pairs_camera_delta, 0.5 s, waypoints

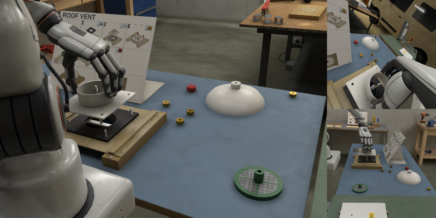R -192 -60 935, 5 89 46, 100 -1 -8, 92, tips 21 9 176, 30 123 178, 5 122 178, -18 116 173, -39 119 155. Base. Camera 526, -4 -88 -47

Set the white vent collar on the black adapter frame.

position x=+1 y=+28 z=+15 rotation rx=+0.4 ry=-0.2 rz=+0.4 grip=-15 thumb thumb_x=+1 thumb_y=+25 thumb_z=-2 index index_x=-1 index_y=-16 index_z=-1 middle middle_x=+0 middle_y=-9 middle_z=-1 ring ring_x=+0 ring_y=+0 ring_z=+0 little little_x=+0 little_y=+0 little_z=+0 | base forward=+0 left=+0 turn_left=+0.0
